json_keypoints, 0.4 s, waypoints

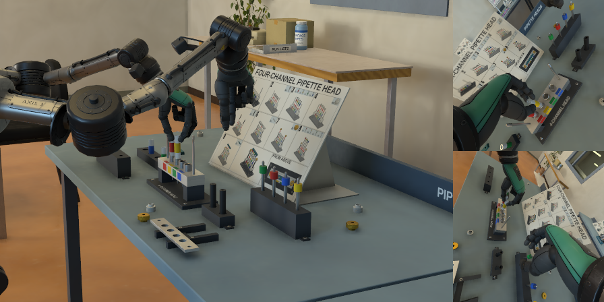R 612 -210 220, 1 1 -100, 49 87 1, 33, tips 15 23 124, 24 71 125, 6 71 125, -10 40 66, -22 39 60. L 590 24 141, -1 2 -100, -91 42 1, 9, tips 15 -33 124, 24 -56 126, 6 -58 125, -10 -41 63, -21 -40 57. Base. Camera -50 -1624 548, 41 88 -24, 91 -42 0
{"right": {"points": [611.3, -210.8, 339.7, 599.0, -233.1, 219.5, 624.9, -187.2, 219.9], "thumb": [15.1, 23.1, 124.1], "index": [23.6, 71.0, 125.4], "middle": [6.0, 70.8, 125.3], "ring": [-9.9, 40.3, 66.2], "little": [-21.5, 39.2, 60.0]}, "left": {"points": [591.0, 21.4, 260.9, 577.2, 29.8, 141.1, 603.2, 17.8, 140.7], "thumb": [15.2, -33.4, 124.2], "index": [24.1, -56.2, 125.6], "middle": [5.9, -57.9, 125.2], "ring": [-9.5, -40.7, 62.9], "little": [-21.3, -39.5, 56.6]}, "base": [0.0, 0.0, 0.000]}

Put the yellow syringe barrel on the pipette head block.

{"right": {"points": [611.2, -210.9, 339.6, 598.9, -233.3, 219.4, 624.9, -187.1, 219.8], "thumb": [14.4, 22.9, 124.1], "index": [23.8, 70.3, 125.6], "middle": [6.0, 71.0, 125.4], "ring": [-10.7, 40.4, 66.2], "little": [-20.6, 38.6, 59.4]}, "left": {"points": [590.5, 21.6, 255.0, 580.7, 28.1, 135.1, 598.9, 19.8, 134.9], "thumb": [15.0, -36.1, 123.6], "index": [23.7, -54.7, 125.1], "middle": [5.9, -56.7, 124.7], "ring": [-9.6, -40.9, 63.2], "little": [-21.1, -39.5, 56.4]}, "base": [0.1, 0.0, 0.000]}
